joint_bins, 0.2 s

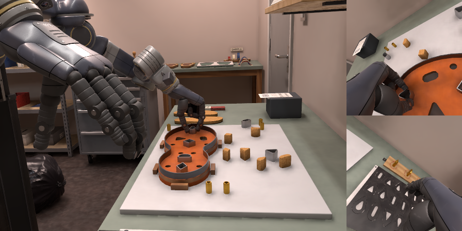R joints 85 69 -48 102 71 -97 2, 418 -443 215, 0 0 -100, 100 0 0, 96, tips 15 -12 123, 21 106 124, 4 106 125, -13 107 122, -28 104 102. L joints 46 59 -91 118 22 -104 85, 445 174 47, 1 2 -100, -90 -44 -2, 9, tips 16 -29 124, 15 -62 126, 6 -45 63, -10 -43 56, -22 -42 51. Torso joints 572. Base. Camera 593 -780 331, -20 95 -24, 98 20 -6

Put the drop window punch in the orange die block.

128 128 128 128 128 128 128 255 128 128 128 128 128 128 128 128 128 128 128 128 128 128 128 128 129 128 128 129 128 129 32 128 131 128 128 125 128 128 128 128 128 128 128 128 128 128 128 128 128 128
